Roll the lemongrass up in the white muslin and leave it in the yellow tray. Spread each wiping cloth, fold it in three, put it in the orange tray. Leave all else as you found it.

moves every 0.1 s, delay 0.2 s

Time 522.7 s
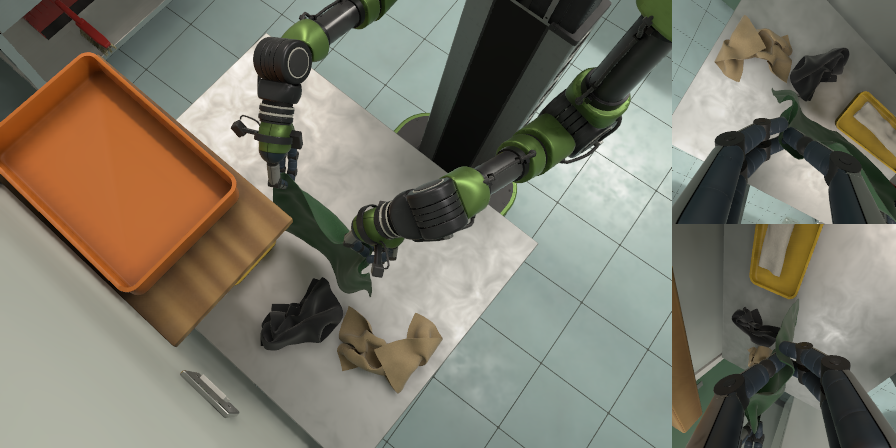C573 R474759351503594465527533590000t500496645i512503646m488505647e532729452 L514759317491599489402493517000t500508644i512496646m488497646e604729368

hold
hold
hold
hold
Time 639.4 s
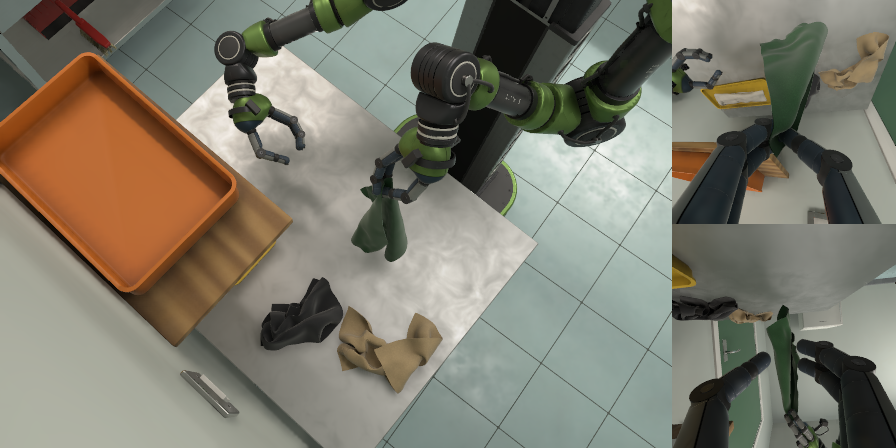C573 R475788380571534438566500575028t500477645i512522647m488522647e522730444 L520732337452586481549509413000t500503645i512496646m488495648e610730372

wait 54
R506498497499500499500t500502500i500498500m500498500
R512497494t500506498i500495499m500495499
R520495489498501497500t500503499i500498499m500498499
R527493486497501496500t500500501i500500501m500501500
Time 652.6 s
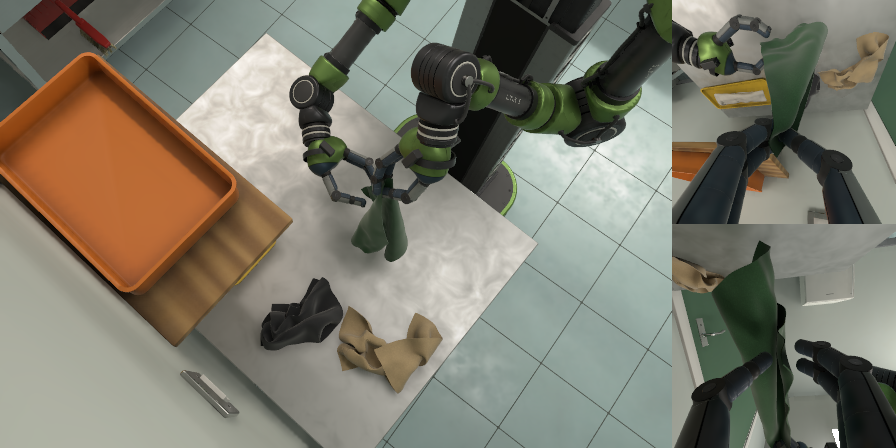C573 R515782353572514432569500573023t500479645i512519647m488520647e537728457 L520732337452586481549509413000t500503645i512496646m488495648e609730372

Rt500505500i500494499m500494499
Rt500505500i500494499m500494499
Rt500505500i500494500m500495500
Rt500505500i500495500m500496500
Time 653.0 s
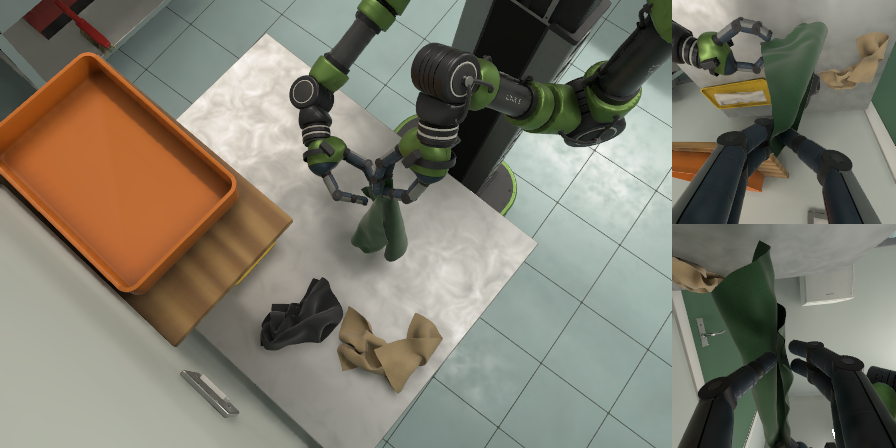C573 R515782353572514432569500573009t500486645i512512647m488512646e537728457 L520732337452586481549509413000t500503645i512496646m488495648e609730372

Rt500505500i500495500m500496500
Rt500505500i500495500m500495500
Rt500505500i500495500m500495500
Rt500505500i500495500m500495500
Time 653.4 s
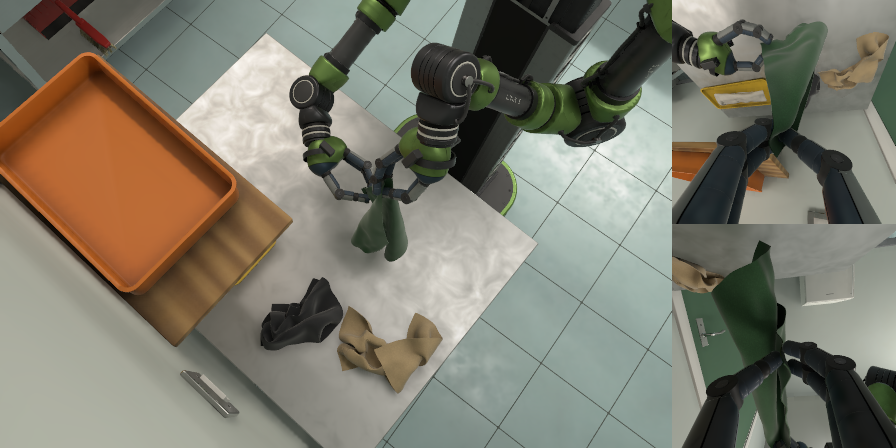C573 R515782353572514432569500573000t500492646i512506647m488507647e537728457 L520732337452586481549509413000t500503645i512496646m488495648e609730372

Rt500506499i500494499m500494499
Rt500506497i500494497m500495498
Rt500517491i500486493m500487493
Rt500525485i500480489m500480489
Rt500527483i500478488m500478488
Rt500526484
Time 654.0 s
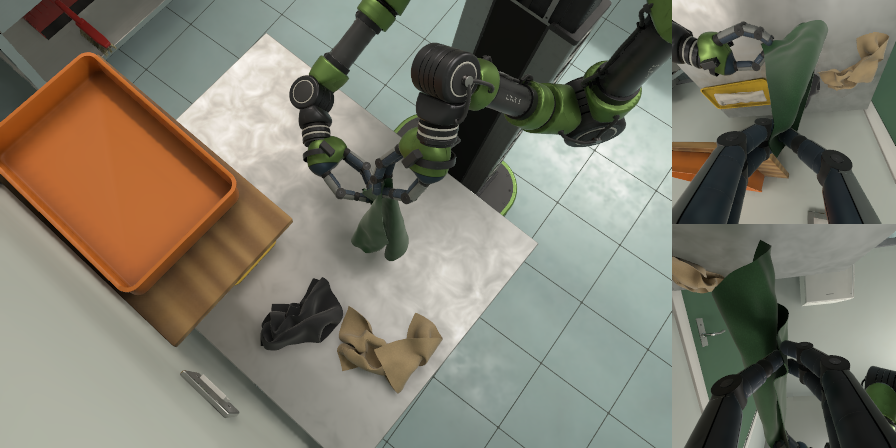C573 R515782353572514432569500573000t500493646i512504647m488506647e537728457 L520732337452586481549509413000t500503645i512496646m488495648e609730372

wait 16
R499498502500500502500 L503500500501498502500
R497497504501499504500 L504500500501496505500
R494495507502499507500 L506501499503493508500
R492494510503499510500 L508501499504490510500
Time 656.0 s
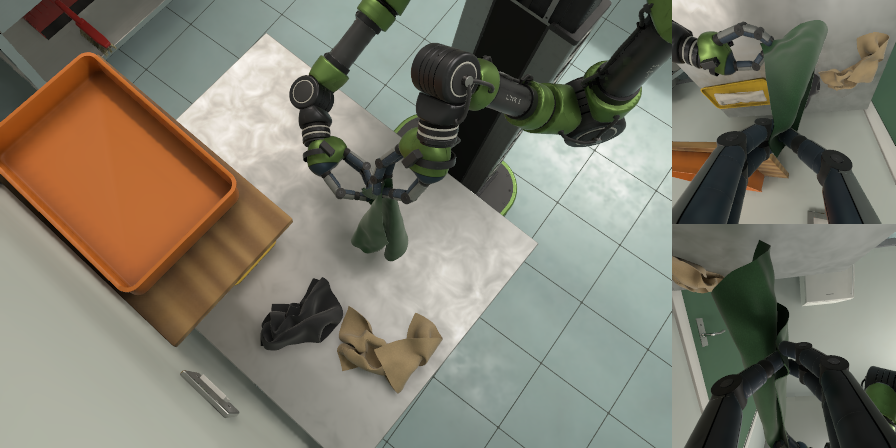C573 R514782354572515432568500573000t500494645i512503647m488505647e538728457 L520732337451585481550510414000t500503645i512496646m488495648e611730372

R492493511503499511500 L509502499506488511500
R491492511503498512500 L509502499506488511500
R491491510503498512500 L509503499506488511500
R491491510503498512500 L508503499506488511500
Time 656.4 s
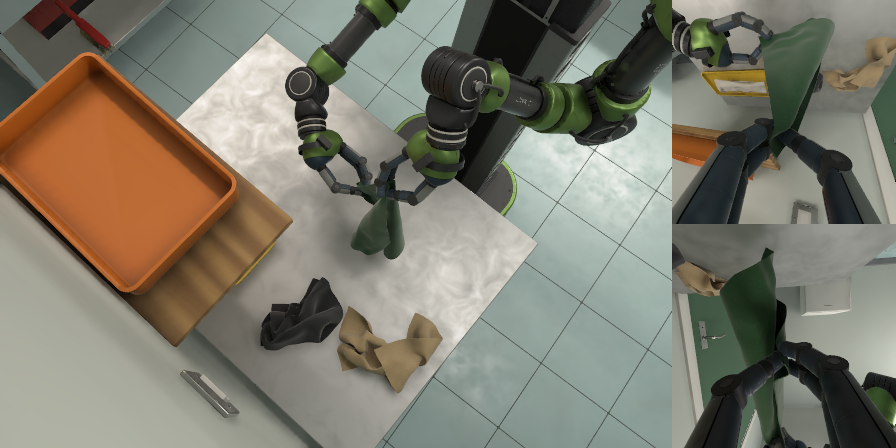C573 R511780357571525434567506574000t500494645i512503647m488505647e541728458 L522732337444580480558521421000t500503645i512496646m488495648e616729373

R491491510503499511500 L508503499507488511500
R491491510503499511500 L508504499507488510500
R491490510503498512500 L508505499507488510500
R492490510503498512500 L507505500507488510500
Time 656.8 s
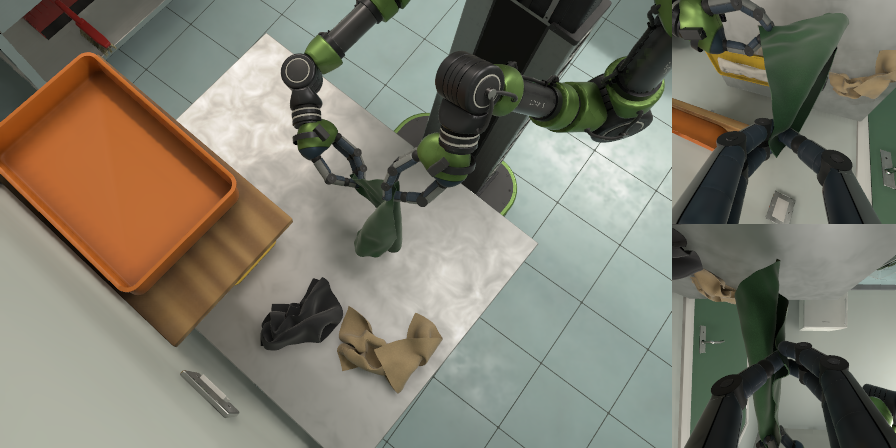C573 R508778360567538436565512575000t500494645i512502647m488505647e544727460 L525733336437574477565535433000t500503645i512496646m488496648e623729375

R491489509503498512500 L507505500508488510500
R492489509503498512500 L507505500508489509500
R492489509503498512500 L507505500508489509500
R492489509503499512500 L507506500508489509500
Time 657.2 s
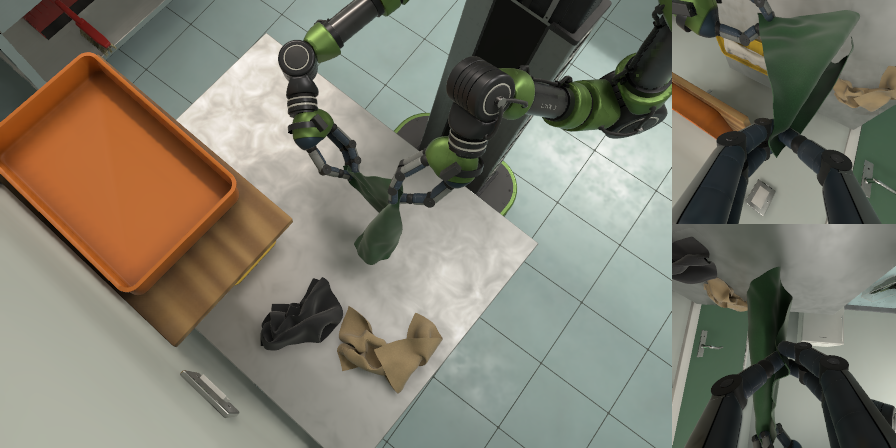C573 R505774363562549439561518577000t500494645i512502647m488505647e547726461 L527735335432569474569548446000t500503645i512496646m488496648e628728376

R492488508503499511500 L506506501508489509500
R493488508503498511500 L506506501509489508500
R493488508504498512500 L506507501509488508500
R493488507504498512500 L506507502509488507500
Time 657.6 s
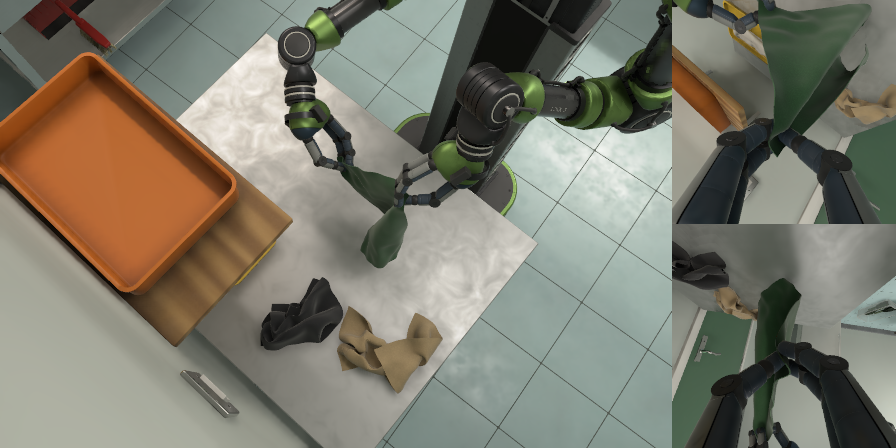C573 R501771366556560442557523579000t500494645i512502646m488505647e550725462 L529737335429564471570560461000t500503645i512496646m488496647e633727378

R493487507503499512500 L505507502509489507500
R493487507503499512500 L505507502509489506500
R494487507503498512500 L504507502509489506500
R494487506503498512500 L504508502509489506500
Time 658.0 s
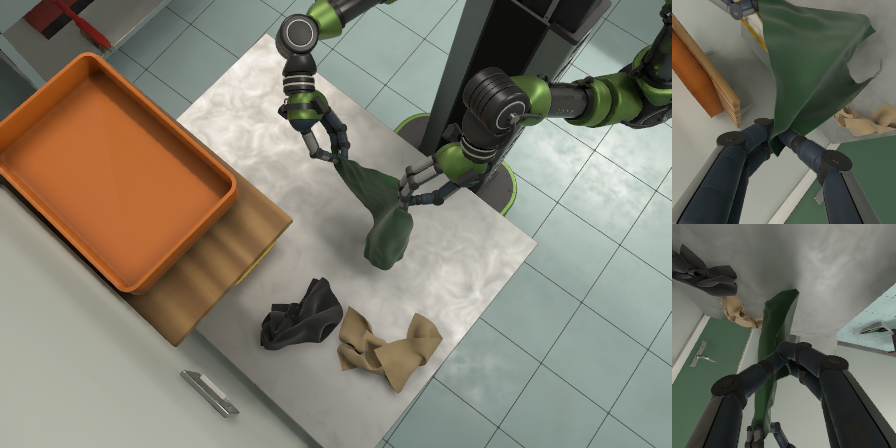C573 R499767369547570446551528581000t500494645i512502646m488505647e552724463 L530740336428561468568569477000t500503645i512496646m488496647e636725380

R494487506503498511500 L504508503509488506500
R494487506503499511500 L504508503510488505500t500475484
R495486506503499512500 L504508503510488505500
R495486505503498512500 L503509503509489505500
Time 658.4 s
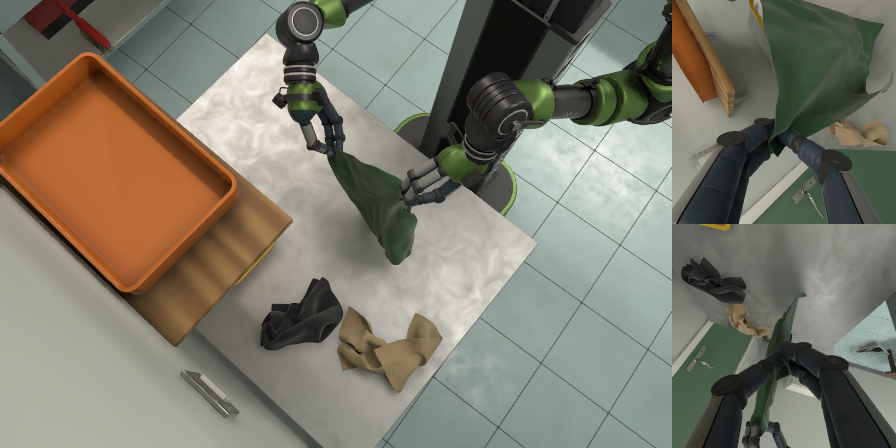C573 R496763371538578450546531583000t500494645i512502646m488505647e553724465 L532742336428560464565576495000t500503645i512496646m488496647e638725381

R496486505503498512500 L503509504509489504500
R496486505503498512500 L503509504509488504500
R496486505503499512500 L502509504510488503500
R496485504503499512500 L502509505510488503500
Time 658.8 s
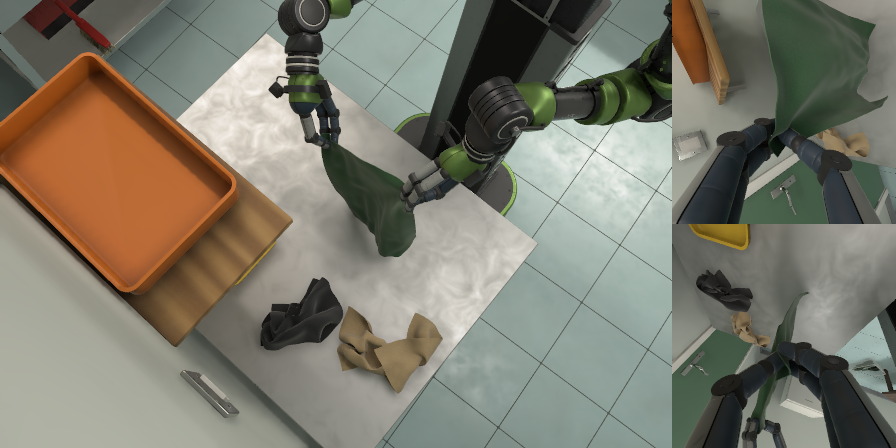C573 R494758373527584454539534585000t500494645i512502646m488505647e554723467 L533745337430560461561579512000t500502645i512496646m488496647e639724382

R496485504503499511500 L501509505509488503500
R497486503503498511500 L501509505509488503500
R498489503503498509500 L501507504507490502500
R499492502502499507500 L500505503506493500500
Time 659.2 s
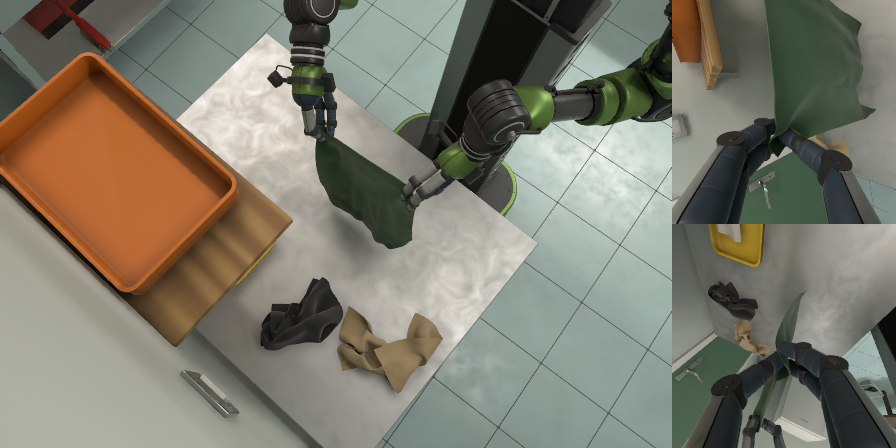C573 R492753374516589457533536587000t500494645i512502646m488505647e554722469 L533749338434562458554578530000t500502645i512496646m488497647e639724382

R499495501 L500502502504496500500
L500501501
hold
hold
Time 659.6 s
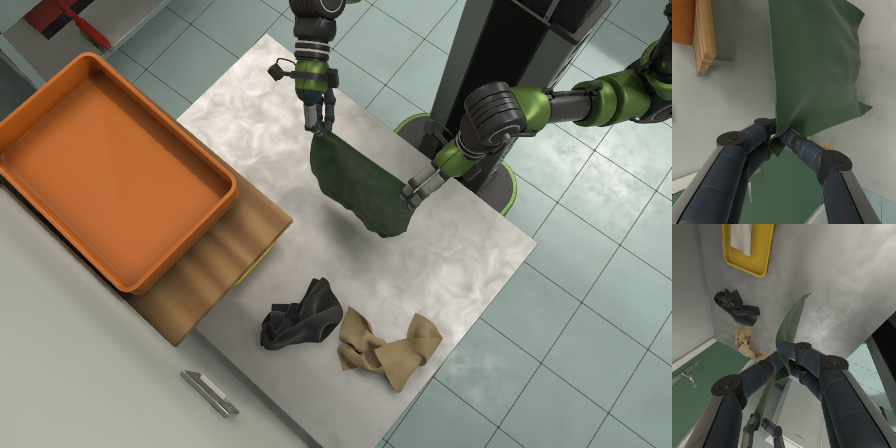C573 R492751375509591460529536588000t500494645i512502646m488505647e554722471 L533751339437564457551576539000t500502645i512496646m488497647e639724382

hold
hold
hold
L500500500
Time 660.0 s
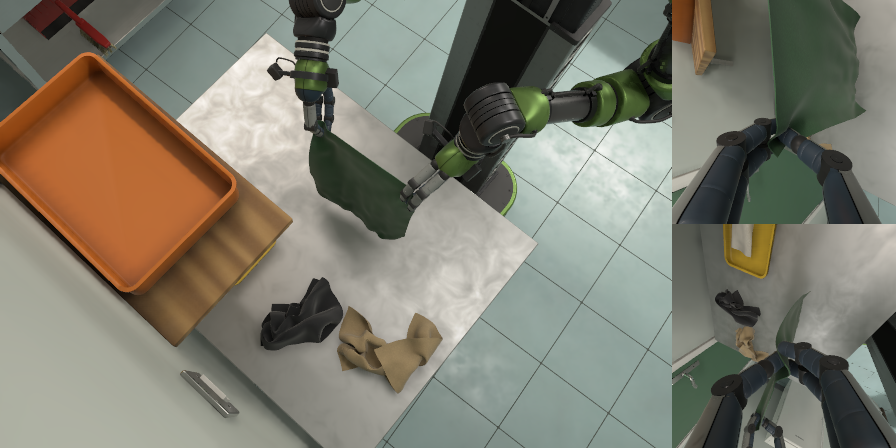C573 R492751375509591460529536588000t500494645i512502646m488505647e554722471 L533751339437564457551576540000t500502645i512496646m488497647e639724382

hold
hold
hold
hold
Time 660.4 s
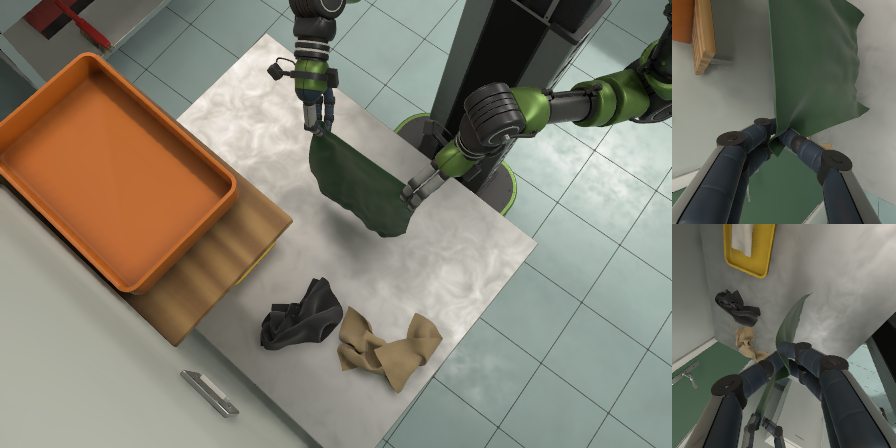C573 R492751375509591460529536588000t500494645i512502646m488505647e554722471 L533751339437564457551576540000t500502645i512496646m488497647e639724382

hold
hold
hold
hold
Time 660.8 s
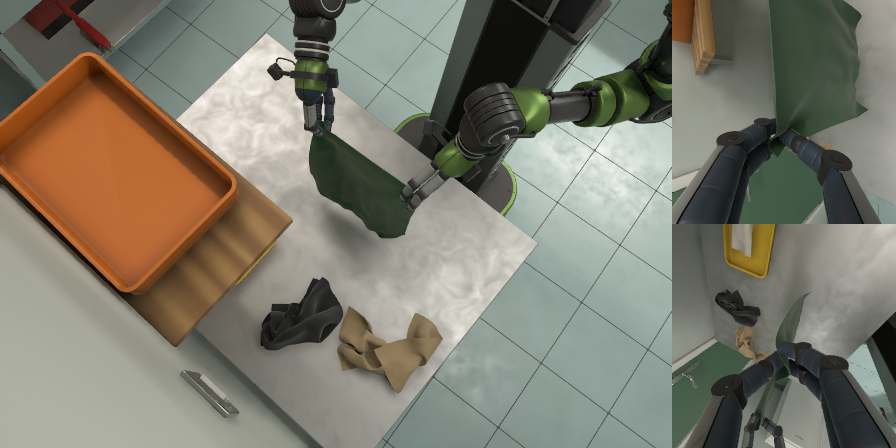C573 R492751375509591460529536588000t500494645i512502646m488505647e554722471 L533751339437564457551576540000t500502645i512496646m488497647e639724382

hold
R500504500 L499504500
R499509499 L499508499
R497515497 L497515496
R495519494500500501500 L495520493500499499500
R491522489501500501500 L491522489501499498500
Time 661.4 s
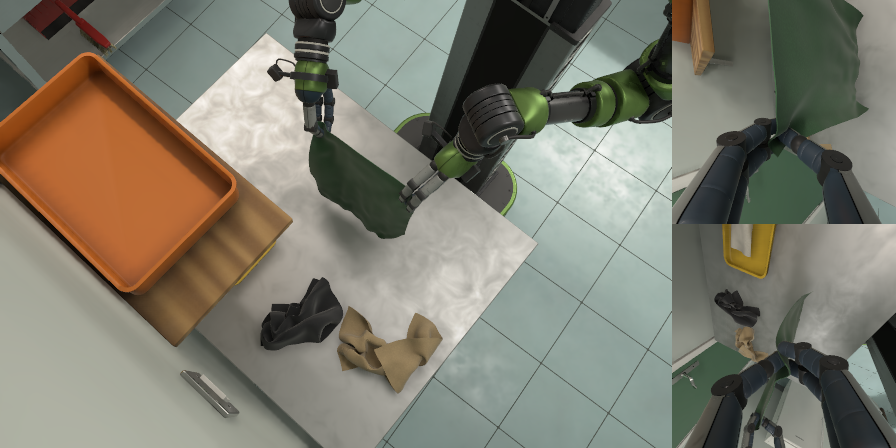C573 R491753375509591460529536589000t500494645i512502646m488505647e554722470 L533752339437564457551576540000t500502645i512496646m488497647e638724382

R488523486501500501500 L487523486502499497500
R485522483501500501500 L484522483502499497500
R484522482501500502500 L483521481502499497500
R483521481 L484520481502499497500
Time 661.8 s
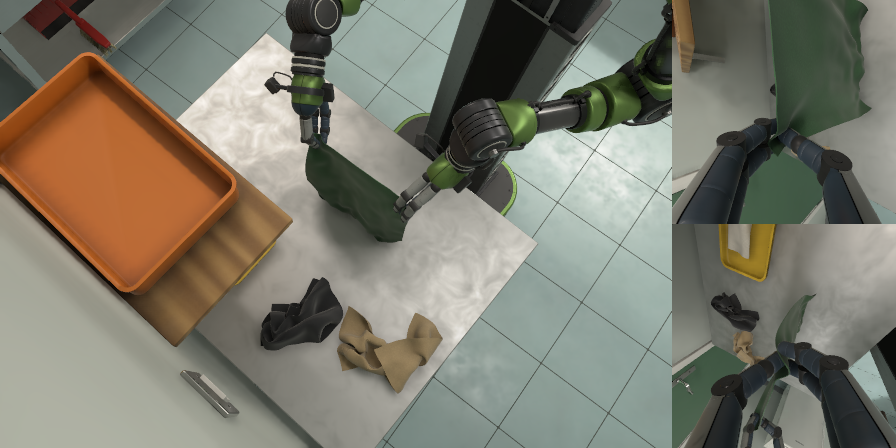C573 R488760371509591460529536589000t500494645i512502646m488505647e549724468 L530760335439567457552575541000t500502645i512496646m488497647e632726381

R484521481501500502500 L484520481502499497500
R485521482 L485521482503499497500
R485522482501500501500 L485522482503499497500
R485522482501500501500 L485522483503499497500
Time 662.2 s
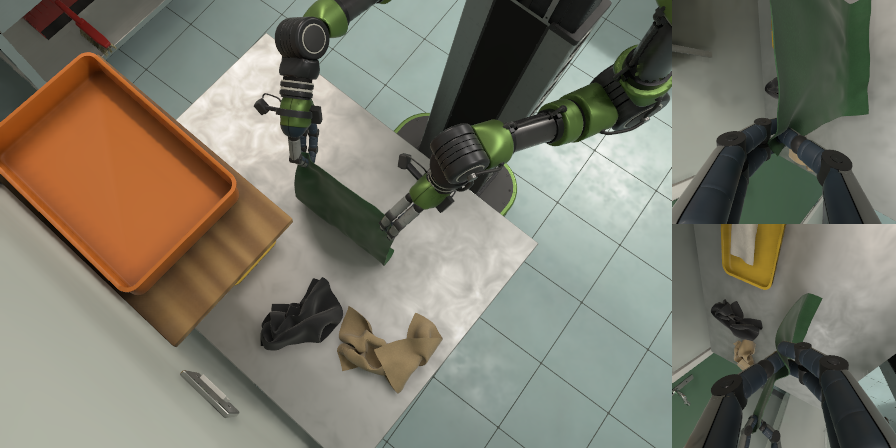C573 R482768364507592462528535589000t500494645i512502646m488505647e543727462 L524768328442570458555572544000t500502645i512496646m488497647e623728379

R486521483 L486521483502499496500
R488517486501500502500 L488517486502499497500
R492512490 L492512490501499498500
R496507495 L496506495
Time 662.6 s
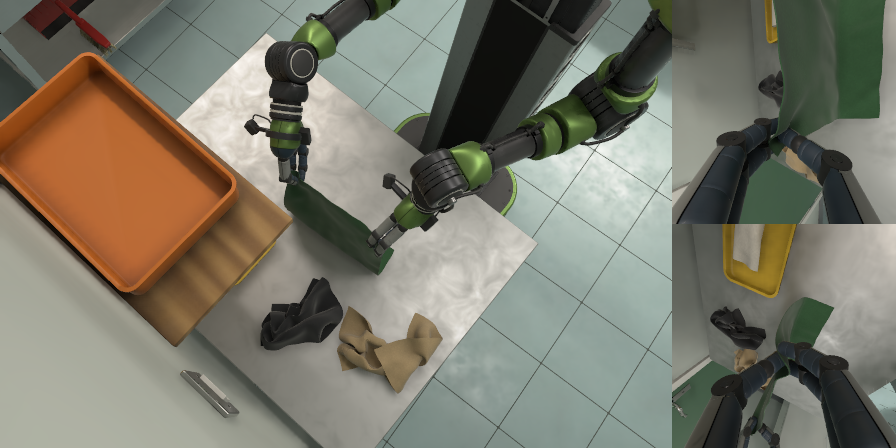C573 R477776358507593463528534590000t500494645i512502646m488505647e537728457 L518776322445573460557568546000t500502645i512496646m488497647e615729375

hold
hold
hold
hold
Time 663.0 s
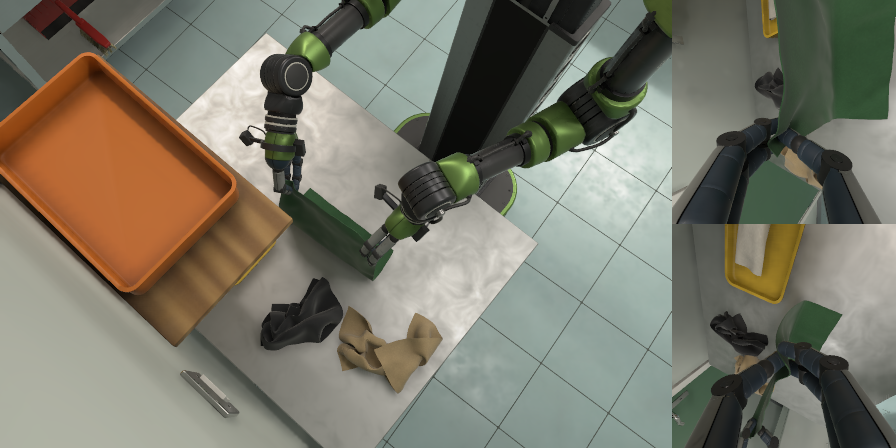C573 R475778356505593463528534590000t500494645i512502646m488505647e536729455 L516778320446574460557567547000t500502645i512496646m488497647e613730374

hold
hold
hold
L501500501
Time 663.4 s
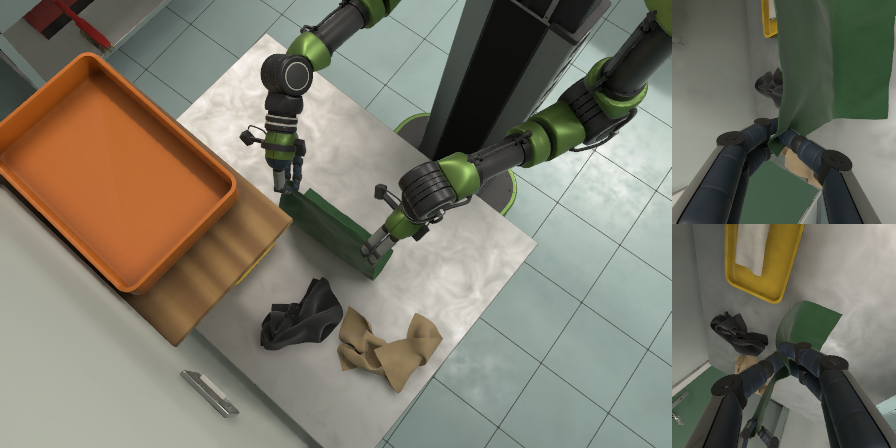C573 R475778356505593463528534590000t500494645i512502646m488505647e536729455 L516778320446574460557567547000t500502645i512496646m488497647e613730374

hold
hold
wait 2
R503504503 L503503503
R505509506 L505508507500499500500
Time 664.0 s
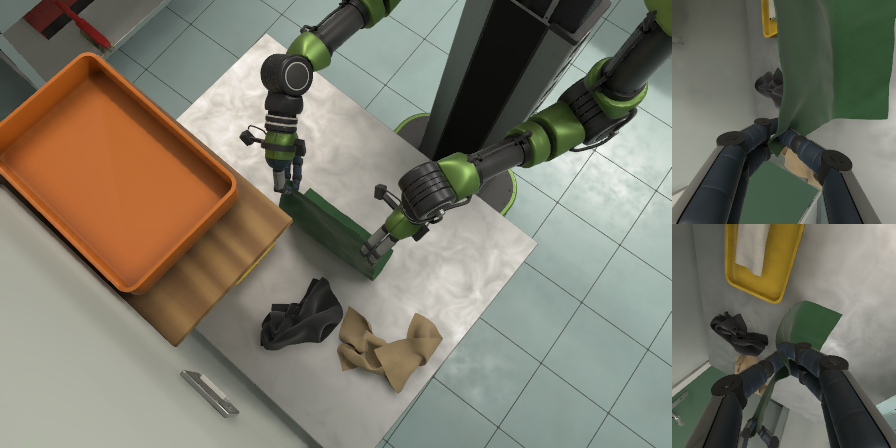C573 R475778356505593463528534590000t500494645i512502646m488505647e536729455 L516778320446574460557567547000t500502645i512496646m488497647e613730374

R508516511 L509515511500498500500
R510520514501500501500 L512520515500497500500
R512523516 L513523517500497500500
R514524516 L514524518500497500500
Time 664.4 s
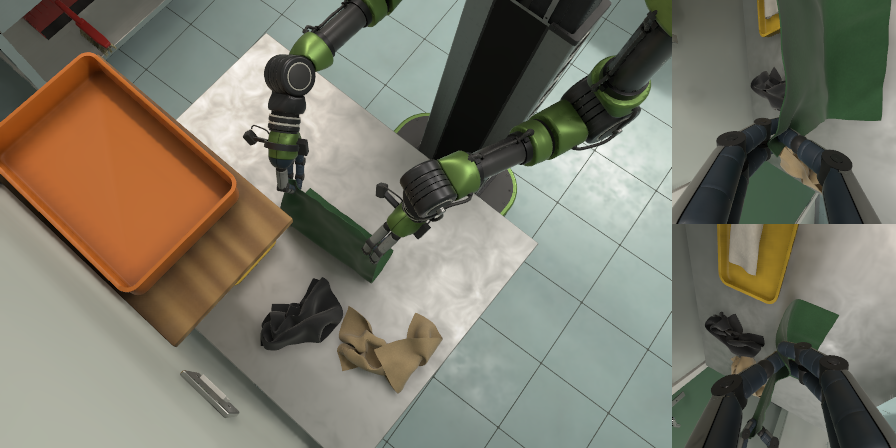C573 R477783359505593463528534590000t500494645i512502646m488505647e538728458 L519783323447574459557567548000t500502645i512496646m488497647e616729375

R514525517501500501500 L515524518500497500500
R514525518 L515524518501496500500
R515525519501499501500 L515524520501496500500
R515524519501499501500 L516524520501496499500
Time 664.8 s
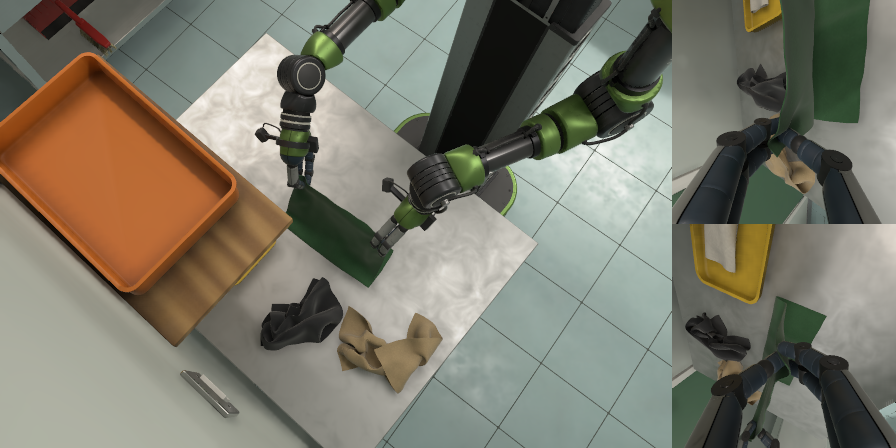C573 R482792364504593465527533590000t500494645i512502646m488505647e542727462 L523791329449574457555567550000t500502645i512496646m488497647e621729377

R516524520502499501500 L517524521500496499500
R516524520502499501500 L516523521500496499500
R516524520502499501500 L517523522500496499500
R515523519 L516522521
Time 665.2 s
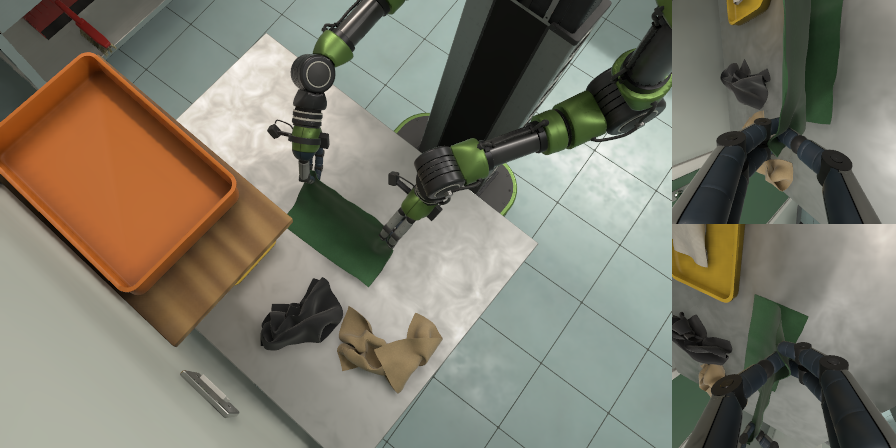C573 R487800371504594466526532591000t500494645i512502646m488505647e545725465 L529800336452575455553566553000t500502645i512496646m488497647e627728378

R515522518501499501500 L516521520501497499500
R513520517501499501500 L514519518501497500500
R513518516502499500500 L513518517501496500500
R512518516502499500500 L513518516501497500500
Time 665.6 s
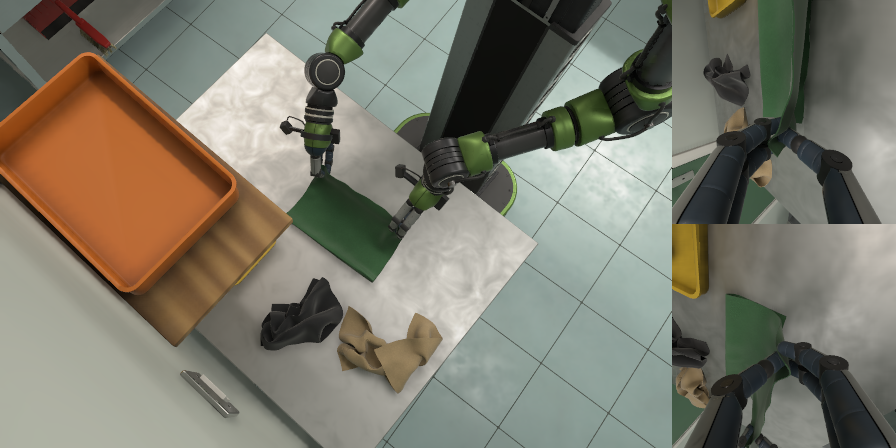C573 R492808377503595468524531592000t500494645i512502646m488505647e548724468 L534807343455576453551565556000t500502645i512496646m488497647e631727377

R512518516502498500500 L513518516502497500500
R512517515502498500500 L513517516502497500500
R511515514 L511514515501497500500
R509512512 L510512513
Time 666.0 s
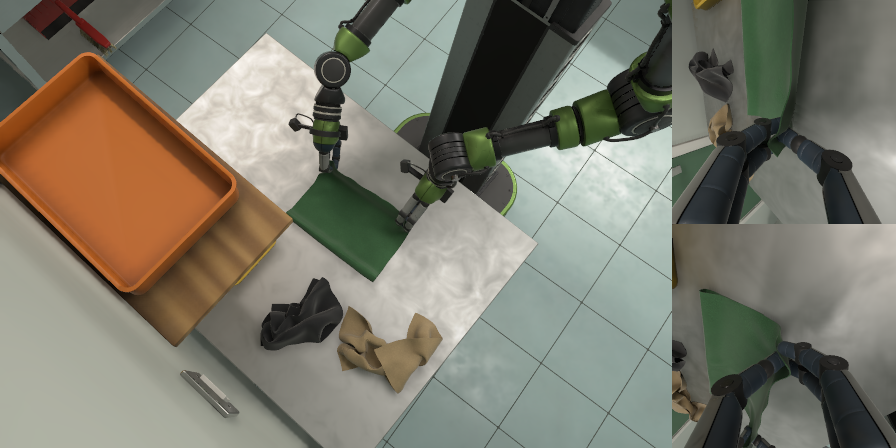C573 R496814383504595470523528593000t500494645i512502646m488505647e550723470 L539814348456576452549565559000t500502645i512496646m488497647e633727376

R508510510501500500500 L508510510
R507508509 L508509509
R507508509 L508508509501499500500
R507508509 L507507509
